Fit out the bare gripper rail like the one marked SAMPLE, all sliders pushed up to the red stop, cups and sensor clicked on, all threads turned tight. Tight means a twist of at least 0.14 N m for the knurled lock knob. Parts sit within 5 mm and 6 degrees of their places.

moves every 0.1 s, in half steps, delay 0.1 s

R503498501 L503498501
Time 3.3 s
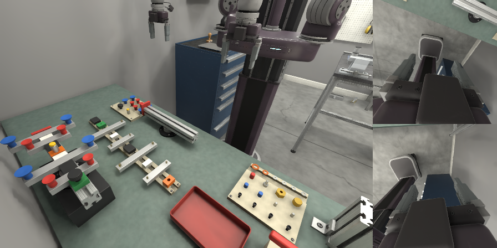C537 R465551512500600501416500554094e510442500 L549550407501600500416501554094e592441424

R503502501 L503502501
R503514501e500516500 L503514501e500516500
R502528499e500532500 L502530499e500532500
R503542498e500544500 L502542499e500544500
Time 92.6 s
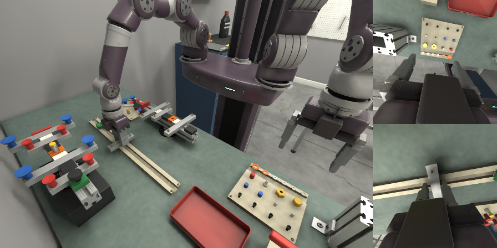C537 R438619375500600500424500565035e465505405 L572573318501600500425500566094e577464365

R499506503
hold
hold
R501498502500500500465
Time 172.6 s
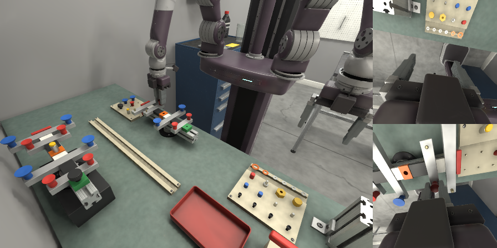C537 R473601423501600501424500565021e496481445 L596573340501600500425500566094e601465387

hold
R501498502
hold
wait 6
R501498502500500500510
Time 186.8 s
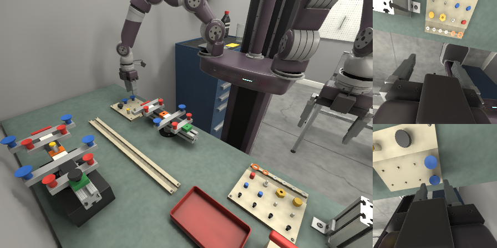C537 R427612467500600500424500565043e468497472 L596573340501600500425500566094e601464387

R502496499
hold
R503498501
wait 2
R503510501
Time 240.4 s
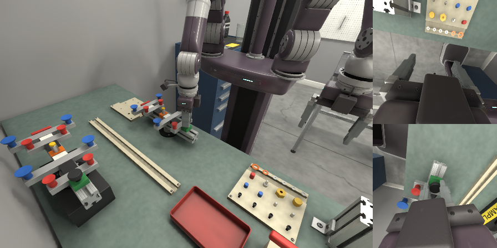C537 R503600383500600501461501408026e516488424 L596573340501600500425500566094e601464387

R498500504500606500500
R498500504501606502500
R498500504501606502500
R498500504501606502500
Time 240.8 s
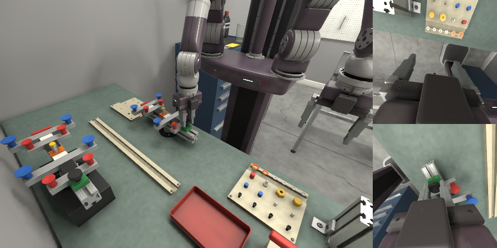C537 R503601383500600500408500462026e516488424 L596573340501600500425500566094e601464387

R498500504501606502500
R498500504501606502500
R498500504499606503500
R498500504499604503500
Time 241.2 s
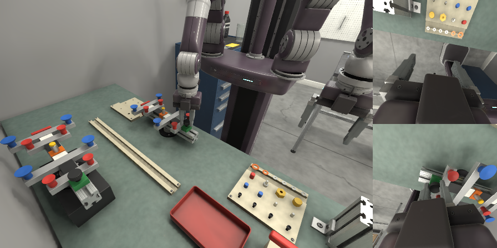C537 R503601383500600500408500539026e516488424 L596573340501600500425500566094e601464387

R498500504501604502500
R498500504500604500500
R496500505500606500500
R498500504501606502500
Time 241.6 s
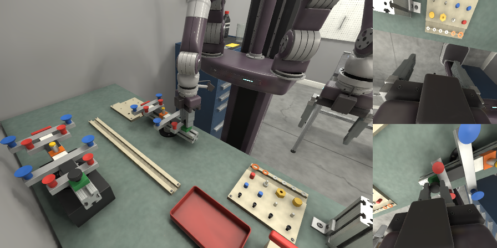C537 R503601383500600500452500588026e516488424 L596573340501600500425500566094e601464387

R498500504501604502500
R499500505501604502500
R499500505501606502500
R499500505501606502500
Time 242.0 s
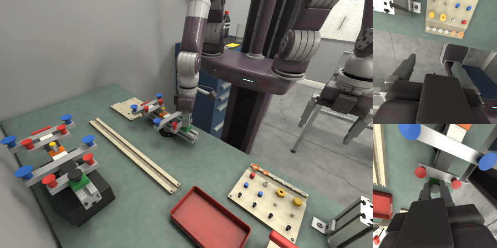C537 R503601383500600500527500596026e516488424 L596573340501600500425500566094e601464387

R499500505500606500500
R499500505500606500500
R499500505501606502500
R498500504501606502500
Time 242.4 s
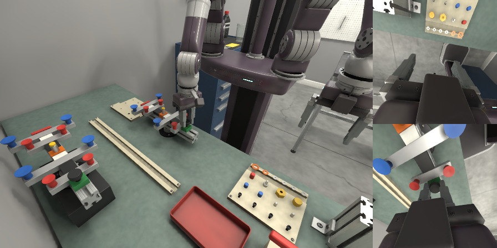C537 R502601383500600500591500541026e516488424 L596573340501600500425500566094e601464387

R498500504500586500500
R498500504500546500500
hold
hold
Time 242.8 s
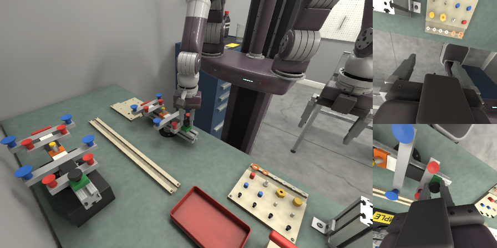C537 R502601383500600500600500492026e516488424 L596573340501600500425500566094e601464387

R499498503500500500500
hold
hold
hold
R499498503500500500500
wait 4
R499498503500500500512
hold
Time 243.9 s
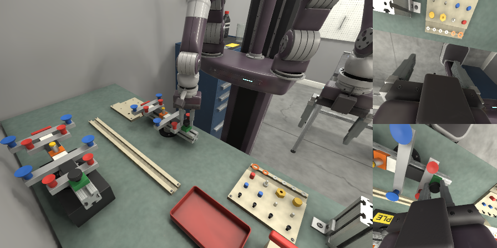C537 R502601383500600500600500491027e516488424 L596573340501600500425500566094e601464387

hold
hold
R499500503500476500500
R500500504500434500500
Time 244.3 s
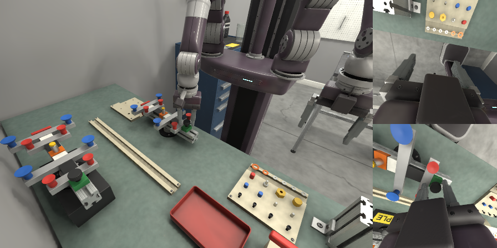C537 R502601383500600500600500493038e516488424 L596573340501600500425500566094e601464387

R500500504500404500500
R499498503500396500500
R499498503500396500500
R499498503500394500500
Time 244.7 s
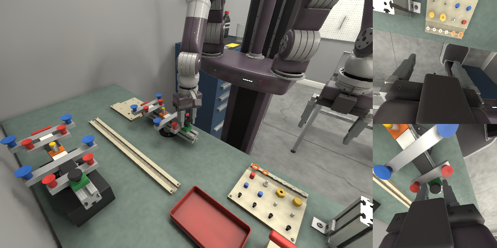C537 R502601383499600501576500565038e516488424 L596573340501600500425500566094e601464387

R499498503499394498500
R499498503499394498500
R499500503500396500500
R501500502500396500500
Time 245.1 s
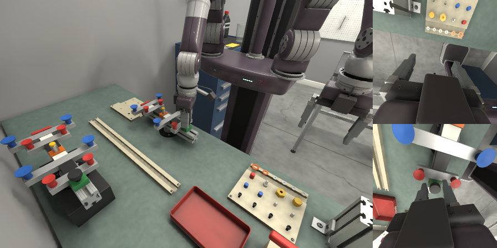C537 R502601383499600500508500600038e516488424 L596573340501600500425500566094e601464387

R501498502500394500500
R499498503500394500500
R499498503500396500500
R499498503500396500500
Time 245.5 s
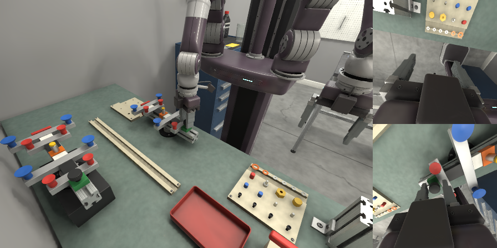C537 R502601383499600500435500576038e516488424 L596573340501600500425500566094e601464387

R499498503500394500500
R499498503500394500500
R501500502500396500500
R501500502500394500500
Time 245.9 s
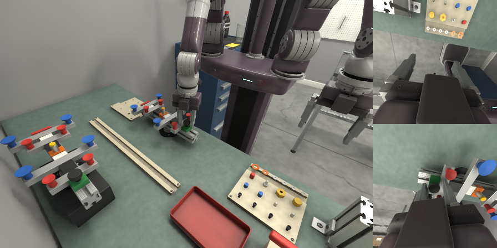C537 R502601383500600500402500518038e516488424 L596573340501600500425500566094e601464387

R499498503500396500500
R499498503500396500500
R499498503500394500500
R501498502500394500500
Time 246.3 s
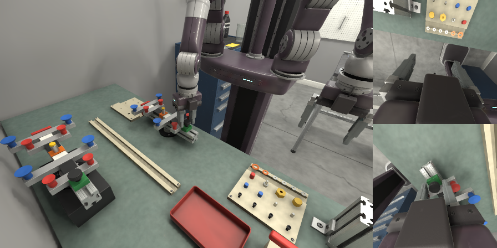C537 R502601383500600500423500436038e516488424 L596573340501600500425500566094e601464387

R501498502500396500500
R499498503500396500500
R499498503500394500500
R499498503500394500500
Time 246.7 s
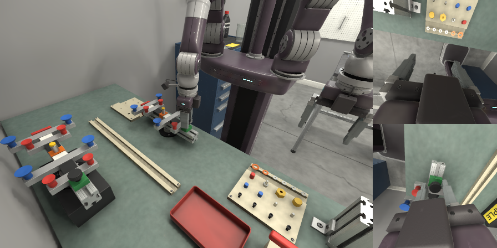C537 R502601383500600501490501400038e516488423 L596573340501600500425500566094e601464387

R499498503500396500500
R499498503499396498500
R499498503499394498500
R499498503500394500500
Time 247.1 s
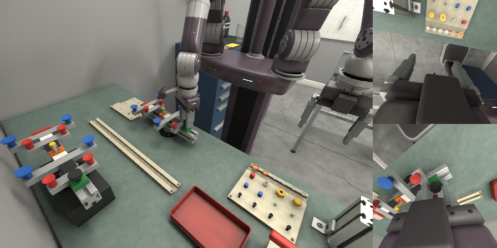C537 R502601383500600501563501422038e515488423 L596573340501600500425500566094e601464387

R501498502500418500500
R501498502500460500500
hold
hold
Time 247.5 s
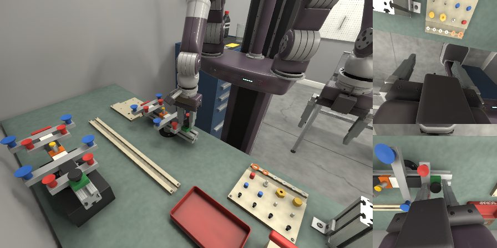C537 R502601383499600501587501451038e516488423 L596573340501600500425500566094e601464387

R499500503498500501462
hold
hold
hold
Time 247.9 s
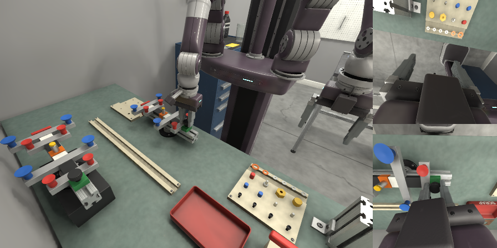C537 R502601383499600500587501451026e516488423 L596573340501600500425500566094e601464387

R500498504499508498500
R500498504500544500500
R499498503500582500500
R499498503500602500500
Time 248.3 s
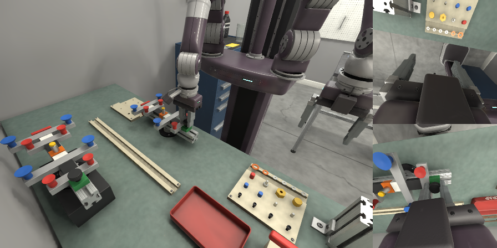C537 R502601383499600500569501427026e516488424 L596573340501600500425500566094e601464387

R498498504500606500500
R498498504500606500500
R498498504498606501500
R498498504499606503500
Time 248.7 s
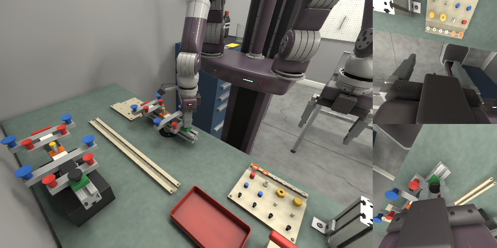C537 R502601383500600500497500400026e515488424 L596573340501600500425500566094e601464387

R499498503501606502500
R499498503500606500500
R499498503498606501500
R498498504499604503500
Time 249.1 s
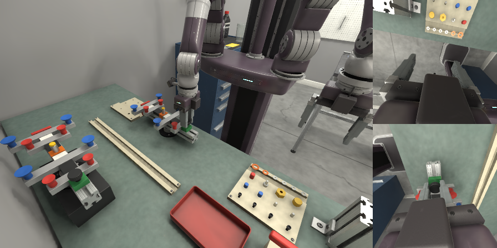C537 R503601383500600500427500431026e516488424 L596573340501600500425500566094e601464387

R497498502501604502500
R497498502500604500500
R497498502500606500500
R497498502499604503500
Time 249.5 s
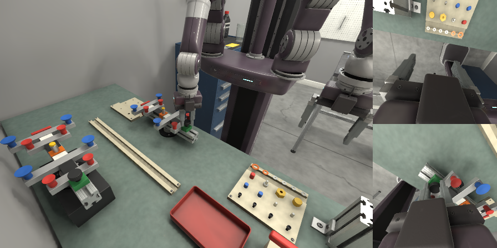C537 R503601383500600500400500502026e515488424 L596573340501600500425500566094e601464387

R498500504499604503500
R498500504499606503500
R497498502500604500500
R497500502500606500500
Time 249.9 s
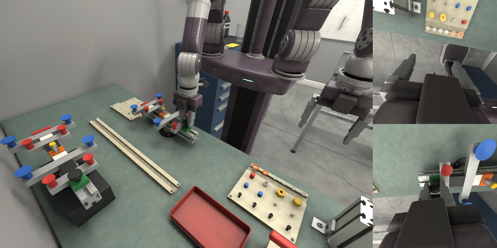C537 R503601383500600500429500571026e516488424 L596573340501600500425500566094e601464387

R498500504501606502500
R498500504501604502500
R496500505501606502500
R496500505501606502500
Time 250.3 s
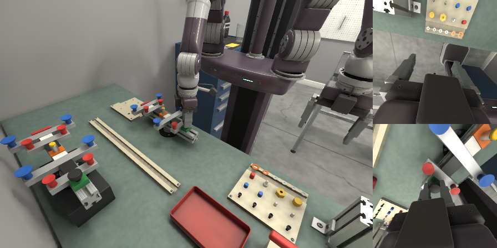C537 R503601383500600500500500600026e515489423 L596573340501600500425500566094e601464387

R496500505501606502500
R498500504501604502500
R499500505501604502500
R499500505501606502500
